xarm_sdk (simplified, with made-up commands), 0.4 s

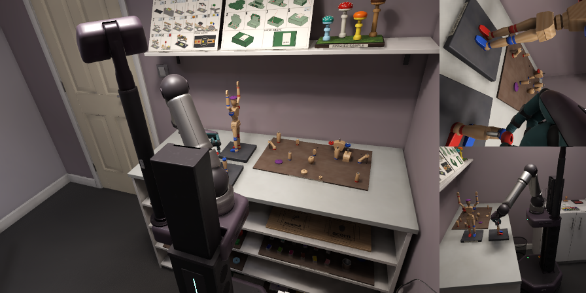R 425 162 139, -29 -50 -82, 87 -50 0, 6, tips 15 32 125, 16 61 126, 6 44 67, -10 42 59, -22 40 54. Base. Camera -644 -398 859, 77 39 -50, 39 -91 -10
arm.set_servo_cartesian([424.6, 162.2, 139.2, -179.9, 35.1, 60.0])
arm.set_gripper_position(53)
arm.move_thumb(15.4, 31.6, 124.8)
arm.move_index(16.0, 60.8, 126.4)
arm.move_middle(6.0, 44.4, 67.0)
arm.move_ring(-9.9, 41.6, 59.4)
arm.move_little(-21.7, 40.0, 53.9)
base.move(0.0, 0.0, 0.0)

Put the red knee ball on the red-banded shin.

arm.set_servo_cartesian([427.1, 164.5, 130.6, -183.7, 36.0, 57.8])
arm.set_gripper_position(0)
arm.move_thumb(16.3, 37.7, 123.4)
arm.move_index(16.7, 54.8, 124.9)
arm.move_middle(5.9, 44.4, 67.3)
arm.move_ring(-10.0, 41.6, 59.5)
arm.move_little(-21.5, 40.0, 54.0)
base.move(-0.1, 0.1, 0.0)
